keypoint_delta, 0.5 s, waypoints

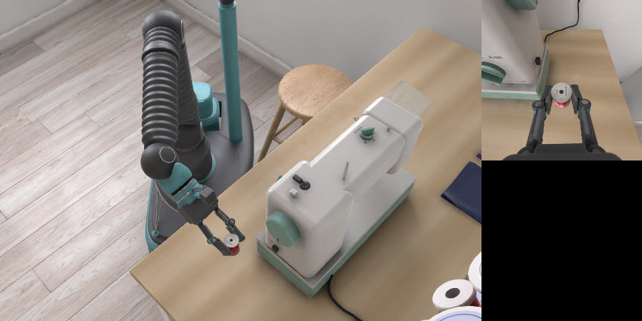R -55 960 507, 63 56 -54, -65 0 -76, 32. Camera 1068, -3 80 60, 100 4 0

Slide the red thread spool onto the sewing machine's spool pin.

R522325547502500512525500525
